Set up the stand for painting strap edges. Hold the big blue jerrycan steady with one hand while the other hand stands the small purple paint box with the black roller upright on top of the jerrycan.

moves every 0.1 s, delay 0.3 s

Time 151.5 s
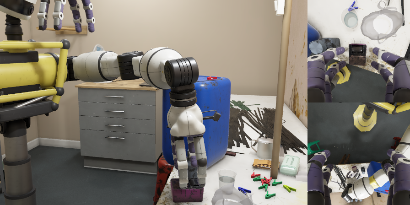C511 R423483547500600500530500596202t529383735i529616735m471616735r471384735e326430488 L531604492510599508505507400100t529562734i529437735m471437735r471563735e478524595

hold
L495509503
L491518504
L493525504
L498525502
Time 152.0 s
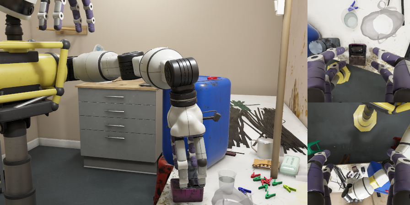C511 R423483547500600500530500596202t529383735i529616735m471616735r471384735e326430488 L531604492510599508505507400100t529562734i529437735m471437735r471563735e478524595

L499524501
L500522500
L500513500
L500504500
L500499500
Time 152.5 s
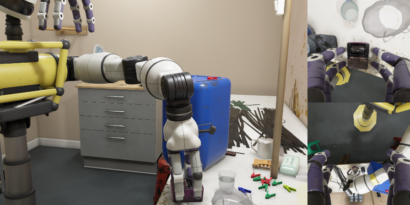C511 R423483547500600500530500596202t529383735i529616735m471616735r471384735e326430488 L528617494510599508505508400100t529562734i529437735m471437735r471563735e482530599

hold
Rt500506500i500494500m500494500r500506500 Lt500495500i500505500m500505500r500495500
Rt500512500i500488500m500488500r500512500
Rt500511500i500489500m500489500r500511500 Lt500495500i500505500m500505500r500495500
Rt500508499i500489499m500489499r500511499 Lt500495500i500505500m500505500r500495500
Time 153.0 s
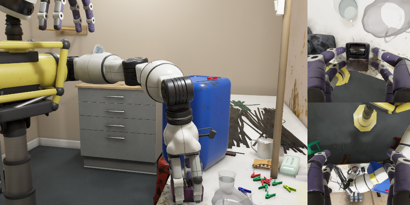C511 R423483547500600500530500596202t529384735i529616735m471616735r471384735e326430488 L528619494510599508505507400099t529562734i529437735m471437735r471563735e482530599

Rt500506500i500489500m500489500r500511500 Lt500495500i500505500m500505500r500495500
Rt500505500i500489500m500489500r500511500 Lt500495500i500505500m500505500r500495500
Rt500506500i500488500m500488500r500512500 Lt500495500i500501500m500505500r500495500
Rt500508500i500489500m500489500r500511500 Lt500495500m500500499r500495500
Rt500508500i500489500m500489500r500511500 Lt500495500m500499500r500494500
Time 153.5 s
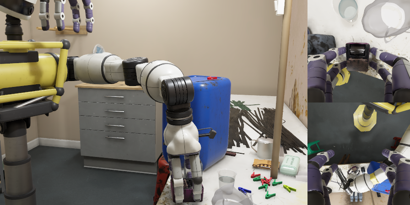C511 R423483547500600500530500596168t529401735i529595735m471595735r471405735e326430488 L528619494510599508505507400082t529553735i529445735m471446735r471554735e482530599

Rt500509500i500488500m500488500r500512500 Lt500495500r500494500
Rt500509500i500488500m500488500r500512500 Lt500501500r500494500
Rt500509500i500488500m500488500r500512500 Lt500498499i500506499m500505499r500496499
Rt500509500i500488500m500488500r500512500 Lt500493499i500513498m500512498r500491498
Rt500510500i500488500m500488500r500512500 Lt500488498i500518497m500518497r500484496
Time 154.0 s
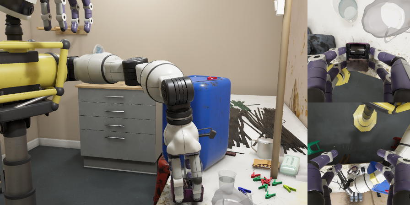C511 R423483547500600500530500596136t529415735i529576735m471576735r471424735e326430488 L528619494510599508505507400077t529548735i529445735m471445735r471547735e482530599

Rt500510500i500488500m500488500r500512500 Li500518497m500517497r500483496
Rt500510500i500488500m500488500r500512500 Lt500488497i500519497m500518497r500482496
Rt500511500i500490500m500490500r500510500
Rt500512500i500495500m500495500r500505500
Rt500512500i500497500m500497500r500503500 Lt500488497
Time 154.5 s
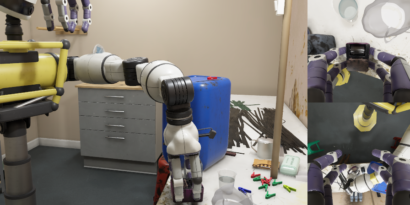C511 R423483547500600500530500596101t529430735i529557735m471557735r471443735e326430488 L528619494510599508505507400073t529546735i529447735m471448734r471546735e482530599

Rt500505500i500499500m500499500r500501500
Rt500502499i500493499m500493499r500507499
Rt500505500i500499500m500499500r500501500
Ri500495499m500495499r500505499
Ri500502500m500502500r500498500
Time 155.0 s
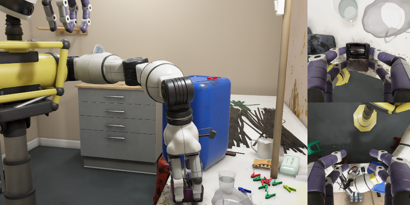C511 R423483547500600500530500596081t529444734i529550735m471550735r471450735e326430488 L528619494510599508505507400073t529546734i529447735m471448734r471546735e482530599

L500498500
L499488499
L497475497500499500500
L494461495
L492452493500499500500
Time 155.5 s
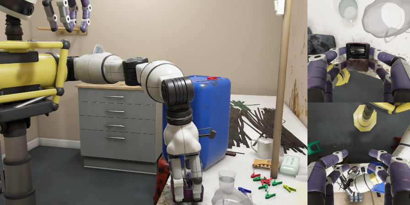C511 R423483547500600500530500596075t529449735i529550734m471550734r471450734e326430488 L528618494510599508505507400073t529546734i529447735m471448734r471546735e482530599

L490448494500497500500
L489445494500495500500
L490444497501493500500
L490443500501492500500
L491445503501492500500
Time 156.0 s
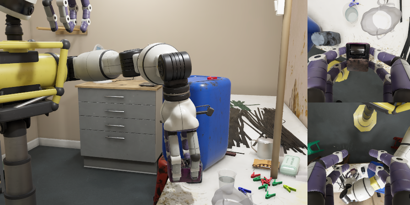C511 R423483547500600500530500596075t529449735i529550734m471550734r471450734e326430488 L524594491510599507510506401073t529546734i529447735m471448734r471546735e478518597

L493445507501492500500
L495445511501491500500
L495445515501491500500
L498447520501491500500
L500450525501491500500
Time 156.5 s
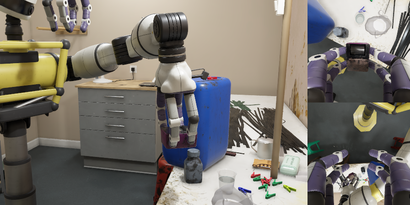C511 R423483547500600500530500596075t529449735i529550734m471550734r471450734e326430488 L520565493508599509525506403073t529546734i529447735m471448734r471546735e472504594

L503452529501490500500
L504453533501490501500
L506457537501490502500
L509460541501490502500e512474531
L512465544501490501500e511468536
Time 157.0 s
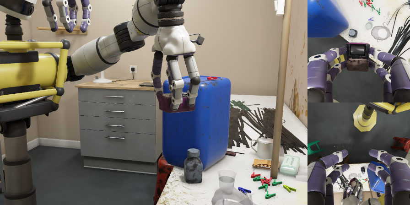C511 R423483547500600500530500596075t529449735i529550734m471550734r471450734e326430487 L520539506508599510541506409073t529546734i529447735m471448734r471546735e476490604

R502500501 L512467547501490501500e508463539
R510503501501502499500 L513471548501490502500e506466541
R522508502502503498500 L515474550501490502500e505468543
R533514503504505498500 L517479551501490502500e507475543
R541518503505507497500 L518482553501490501500e507476545
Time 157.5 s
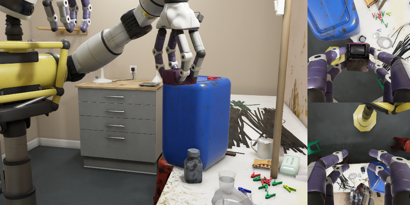C511 R424483547501600501531499595075t529449735i529550734m471550734r471450734e327431488 L525522528506599511557506418073t529546734i529447735m471448734r471546735e482473625

R546520504507508495500 L519486552500491501500e508482545
R548522504507509493500 L518488553500491501500e510488545
R549523504508510492500 L519493552501491501500e512495544
R551522504508511492500 L520496553501492501500e512497544
R551521503509511492500 L520501554501492501500e512501544
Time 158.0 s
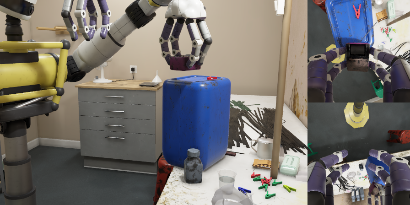C511 R445493550506599510542488590075t529449735i529550734m471550734r471450734e338437488 L534513555504599512570506429073t529546734i529447735m471448734r471546735e487462650

R550520504509511492500 L519506551501493501500e511504542
R550519503509512491500 L518511545501494501500e510506538
R551518503509512491500 L515515538501495501500e509507533
R551519504509511491500 L510518527e507508524
R551519505509511491500 L506518515e506508514
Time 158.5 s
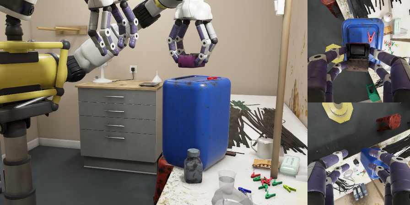C511 R472503553519596522557470577075t529449735i529550734m471550734r471450734e350445487 L543515581502599512579506439073t529546734i529447735m471448734r471546735e493462674

R551519505508511491500 L502511506e503505505
R550521506507510492500 L500503501e501501499
R544523508506508493500 Le499499497
R540524509506507493500
R529523508504505494500
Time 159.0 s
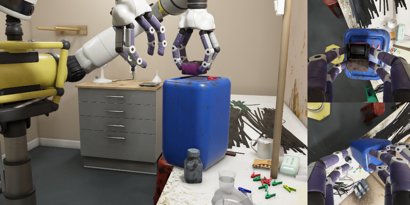C511 R499513556534589531566454560075t529449735i529550734m471550734r471450734e361454489 L546523589501599513580507441073t529546734i529447735m471448734r471546735e496465682

R520519508
R509511505
hold
hold
hold
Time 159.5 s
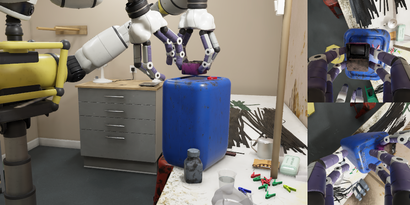C511 R514524560541585533567448553075t529449735i529550734m471550734r471450734e369461491 L546522589501599513580507441073t529546734i529447735m471448734r471546735e495465682

hold
hold
hold
L500498500
hold
hold
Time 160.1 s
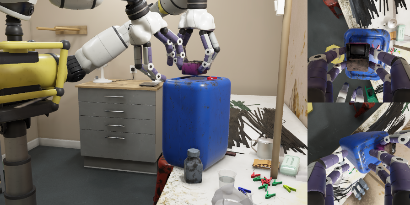C511 R514524560542585533566447552075t529449735i529550734m471550734r471450734e368461491 L546522589501599513580507441073t529546734i529447735m471448734r471546735e495465682

hold
R504509503t500505500i500496500m500496500r500504500
R508518506500501500500
R512525508t500505500i500496500m500496500r500504500 L500499500
R512524509t500505500i500496500m500496500r500504500
R510521508t500505500i500496500m500496500r500504500
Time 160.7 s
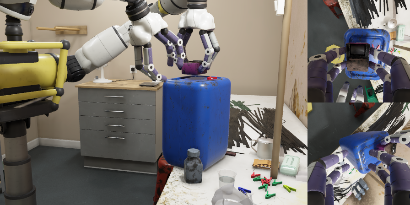C511 R515527561542585533567447552069t529453735i529548734m471548734r471452734e370462492 L546522589501599513580507441073t529546734i529447735m471448734r471546735e495465682

R507516506t500505500i500496500m500496500r500504500
R503508503t500505500i500496500m500496500r500504500
Rt500505500i500496500m500496500r500504500
R500500500t500505500i500496500m500496500r500504500
Rt500505500i500496500m500496500r500504500
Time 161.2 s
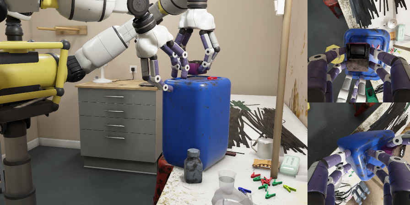C511 R520536564542585533567447552057t529460735i529542734m471542734r471458734e375466494 L546522589501599513580507441073t529546734i529447735m471448734r471546735e495465682

Rt500505500i500496500m500496500r500504500
Rt500501500i500496501m500496501r500504501
Rt500499500i500496501m500496501r500504501
Ri500501500m500495500r500505500
Rm500500499r500506500
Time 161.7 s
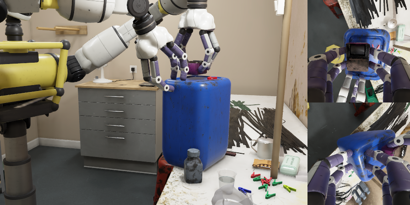C511 R520537564542585533567447552044t529467735i529536734m471536734r471464734e375466494 L546522589501599513580507441073t529546734i529447735m471448734r471546735e495465682

Rr500506500
Rm500501500r500505500
Rr500506500
Rr500506500
Rr500506500
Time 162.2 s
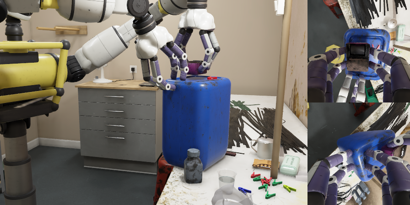C511 R520537564542585533567447552046t529466735i529537735m471535734r471472735e375466494 L546522589501599513580507441073t529546734i529447735m471448734r471546735e495465682

Rt500504499i500496499m500495499r500505498
Rt500506498i500493498m500492497r500507496 L500504499
Rm500492498r500507497 L500509498500501500500
L500511498
L500509499
L500506500
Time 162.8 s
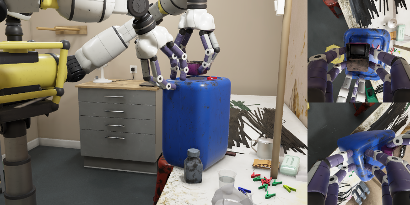C511 R520536564542585533567447552040t529469734i529534734m471534734r471475734e375466494 L546523589501599513580507441073t529546734i529447735m471448734r471546735e495465682

Rt500502500 L500504500
hold
Rr500508497
hold
hold
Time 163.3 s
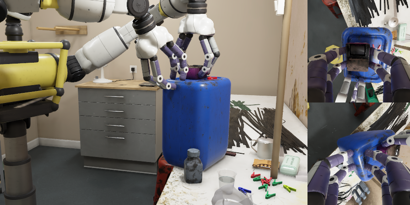C511 R520536564542585533567447552038t529469734i529533733m471534734r471476735e375466494 L546527589501599513580507440073t529546734i529447735m471448734r471546735e497467683

Lt500509500i500493500m500493500r500506500
Li500492501m500492501r500507501
Lt500510501r500507501
L501502501t500506500i500493500m500493500r500506500
Lt500502500i500497499m500497499r500504499
Lr500503499
Rr500507498 Lt500499500
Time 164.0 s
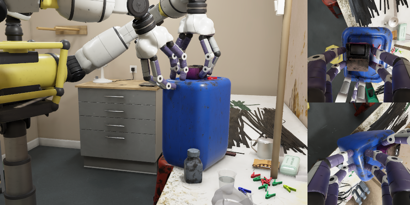C511 R520536564542585533567447552038t529470734i529533733m471534734r471476734e375466494 L546528589501599513580507440092t529557735i529439736m471440735r471554735e497467683

hold
L500500500
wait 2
Rt500501500i500498500m500497499r500503499 L500489501
Rt500499500i500499500m500499500r500500501 L499477502
Rt500498500i500502500m500502500r500498500 L498469503
Rt500496500i500505500m500505500r500496500 L498471504
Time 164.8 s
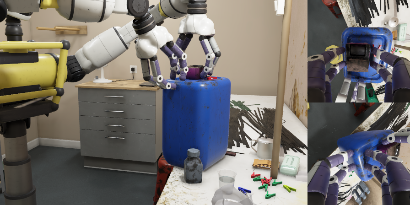C511 R520536564542585532567447552038t529469734i529533733m471534734r471476734e375466494 L546527589501599513580507440094t529557735i529438735m471438734r471557735e497467683

Rt500489500i500512500m500511500r500483499 L497473507e492487498
R500499500t500475500i500526501m500521500r500472500 L495475509
R497493498t500479500i500518501m500515500r500476500 L493478512
R494487495t500490500i500508500 L493481515
R490480492t500500501i500499500 L492485518e491488515
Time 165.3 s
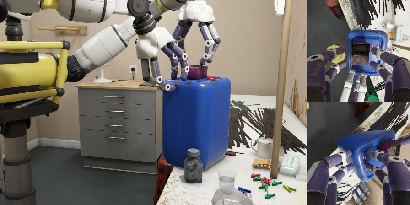C511 R520537565542585533567447552057t529460734i529542734m471542735r471465734e375466494 L545513591501599513580507440094t529557735i529438735m471438734r471557735e494463682

R488475490t500502500 L490487521e488484519
R484468487t500501500 L487488526e490487525
R482464487 L485489530e493494530
R482463487 L484491534e495498535
R483465487 L483491537e495500536
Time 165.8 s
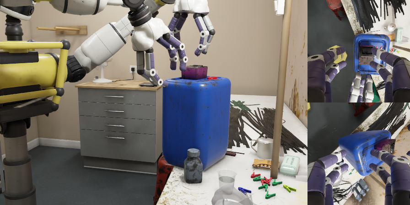C511 R516527561543584533567446552084t529446735i529555734m471554734r471446734e370462492 L541504600501599513580506440094t529557735i529438735m471438734r471557735e489457689

R486470488 L484491534e495501532
R489477491 L487493527e496502523
R494488495 L493496515
R498496498
hold
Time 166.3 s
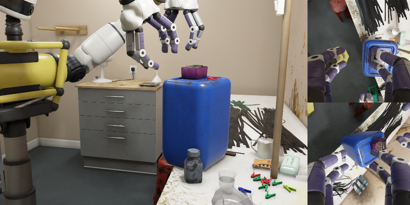C511 R507510554543584533566446552083t529446734i529554734m471554734r471446734e361455487 L532500618503599512580505440094t529557735i529438735m471438734r471557735e486455708

hold
hold
hold
hold
hold
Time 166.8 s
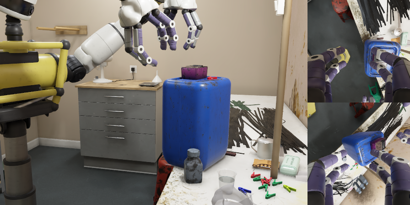C511 R506508553542585533567447552083t529446734i529554734m471554734r471446734e360454487 L531499620501599513580507440094t529557735i529438735m471438734r471557735e485455711

hold
hold
hold
hold
hold
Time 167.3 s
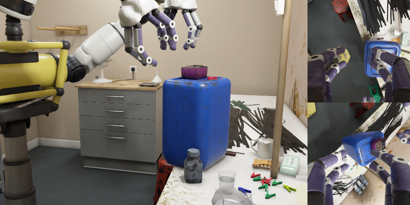C511 R506508554542585533567447552083t529446734i529554734m471554734r471446734e360454487 L531499620501599513580507440094t529557735i529438735m471438734r471557735e485455711

hold
hold
hold
hold
hold
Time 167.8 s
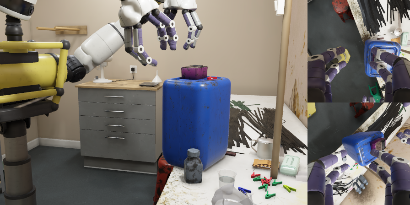C511 R506508554542585533567447552083t529446734i529554734m471554734r471446734e360454487 L531499620501599513580507440094t529557735i529438735m471438734r471557735e485455711

done
